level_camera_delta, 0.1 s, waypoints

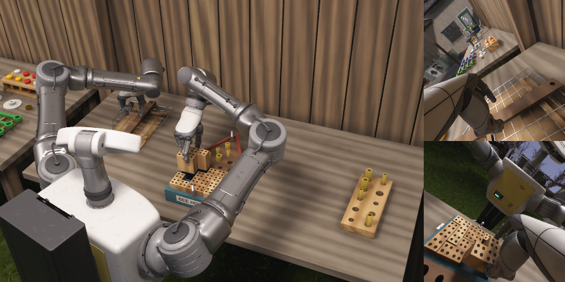R -109 1049 1346, 0 100 -1, -50 -1 -87, 35, tips 13 15 134, 17 84 135, 7 49 68, -11 47 60. L -349 1118 1697, 0 100 0, 95 0 -32, 25, tips 14 -22 134, 17 -79 136, 6 -47 80, -11 -44 71. Base. Camera 1188, -3 60 80, 100 4 0

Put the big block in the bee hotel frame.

R500504502500502500485t505537491i503465490m500500500r500500500 L500500500500500500501t500500501i500500500m500500500r500500500 B500500500
